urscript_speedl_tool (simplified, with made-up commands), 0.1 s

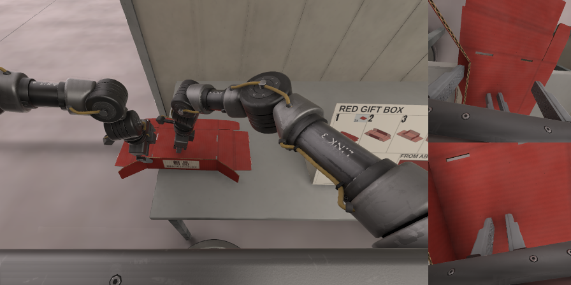R -144 631 419, -26 96 0, 0 0 100, 20. L -238 567 388, 1 94 34, 1 -34 94, 110. Base. Head 0 55. Camera 1448, 0 82 58, 100 0 0

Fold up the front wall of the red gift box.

right: speedl(in_tool([0.000, 0.000, 0.000, 0.00, 0.00, 0.00]), a=5)
right: rq_move(208)
left: speedl(in_tool([0.000, -0.074, -0.012, 0.00, 0.00, 0.00]), a=5)
left: rq_move(0)
set_base([0.000, 0.000, 0.00])
set_head([0.00, 0.00])
